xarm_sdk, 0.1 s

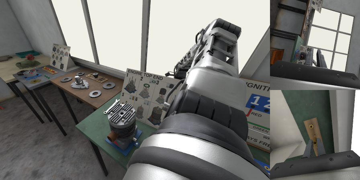R 127 -712 86, 0 0 -100, -6 -100 0, 14. L 480 269 219, 36 -93 0, 0 0 100, 13. Base. Head -60 34. Camera 84 -77 526, 41 -72 -57, -87 -50 0
right.set_servo_cartesian([127.5, -712.5, 86.4, 179.8, 0.0, -3.4])
right.set_gripper_position(107)
left.set_servo_cartesian([480.1, 269.0, 219.4, 90.2, -0.2, 20.8])
left.set_gripper_position(98)
base.move(0.0, 0.0, 0.0)
head.move(-60.2, 34.4)

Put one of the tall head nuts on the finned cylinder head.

right.set_servo_cartesian([127.1, -711.5, 142.5, 180.0, 0.0, -3.4])
right.set_gripper_position(65)
left.set_servo_cartesian([480.1, 269.3, 219.3, 90.1, -0.2, 20.8])
head.move(-60.1, 34.4)
